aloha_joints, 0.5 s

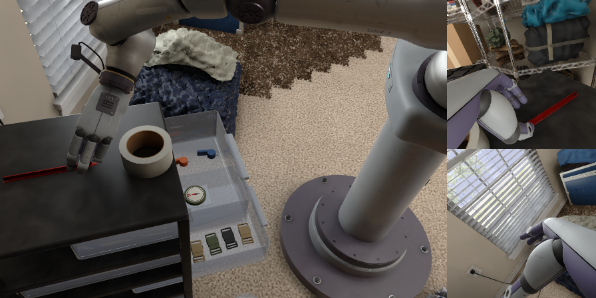R joints -7 55 132 6 -69 63, 563 -117 788, 57 72 -40, 72 -67 -20, 106, tips 16 -12 136, 28 115 137, 5 116 138, -18 116 134. L joints 15 76 40 100 -72 -34, 635 509 676, 30 36 -89, 47 -86 -19, 38, tips 16 -24 137, 25 -79 138, 5 -79 138, -11 -30 88. Camera 206 824 1244, 25 -61 -75, -91 -42 5
[0.269, 1.334, 0.691, 1.739, -1.253, -0.601, 0.36, 0.016, -0.024, 0.137, 0.025, -0.079, 0.138, 0.005, -0.079, 0.138, -0.011, -0.030, 0.088, -0.127, 0.955, 2.299, 0.104, -1.196, 1.104, 1.00, 0.016, -0.012, 0.136, 0.028, 0.115, 0.137, 0.005, 0.116, 0.138, -0.018, 0.116, 0.134]

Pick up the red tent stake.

[0.265, 1.360, 0.656, 1.743, -1.258, -0.609, 0.32, 0.017, -0.027, 0.137, 0.025, -0.076, 0.138, 0.005, -0.076, 0.137, -0.011, -0.030, 0.088, -0.127, 0.955, 2.299, 0.104, -1.196, 1.104, 1.00, 0.016, -0.012, 0.136, 0.028, 0.115, 0.137, 0.006, 0.116, 0.138, -0.018, 0.116, 0.134]
